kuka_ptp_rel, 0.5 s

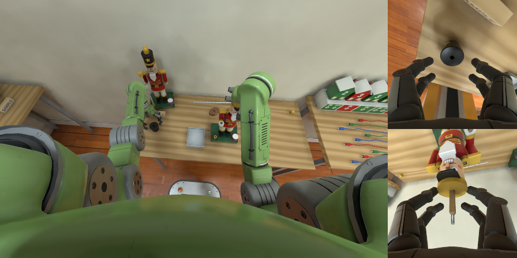R joints -12 -40 81 89 29 -120 -31, 501 -162 375, 56 -10 -83, 18 98 0, 53, tips 18 -34 147, 18 35 147, -18 26 145, -18 -26 146. L joints 15 8 48 24 41 -115 139, 488 295 84, -22 -11 -97, 45 -89 0, 73, tips 18 44 147, 18 -45 147, -18 -44 147, -18 44 146. Torso joints 780. Base. Camera 94 5 885, 43 3 -90, 8 -100 0

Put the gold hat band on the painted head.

R: PTP_REL {A1 -0.03, A2 0.08, A3 0.24, A4 -0.14, A5 0.14, A6 -0.28, A7 0.14}
R: GRIP(56.7)
R: SET_thumb({thumb_x 0.0, thumb_y -8.4, thumb_z 1.0})
R: SET_index({index_x 0.0, index_y 9.8, index_z 1.0})
R: SET_middle({middle_x 0.0, middle_y 0.0, middle_z 0.1})
L: PTP_REL {A1 -0.12, A2 0.71, A3 -3.79, A4 0.14, A5 -2.20, A6 4.25, A7 -2.25}
L: GRIP(73.2)
